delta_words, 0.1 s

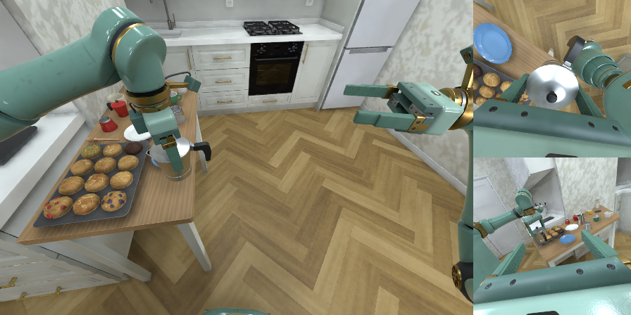R 225 167 303, -96 7 29, 29 7 95, 110. L -150 283 288, 0 100 1, 48 1 -88, 87. Base. Camera 529, 0 72 69, 100 0 0

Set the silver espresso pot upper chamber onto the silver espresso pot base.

R right 0 L right 0 tipaway 0 close 10 B514444521
